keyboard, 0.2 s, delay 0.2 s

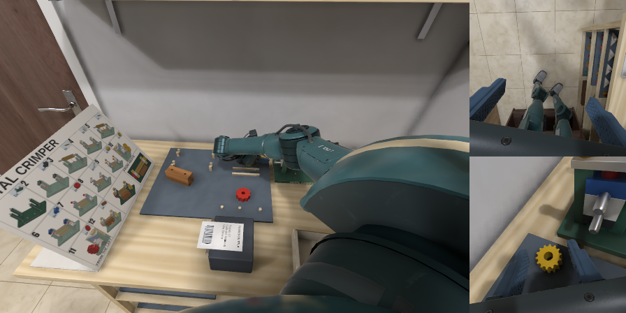R 107 556 641, 70 57 43, 52 0 -85, 53. L -466 295 -59, 0 100 0, 32 0 95, 110. Base. Head -42 41. Camera 594, 0 66 75, 100 0 0

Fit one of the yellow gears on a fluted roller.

R> f1
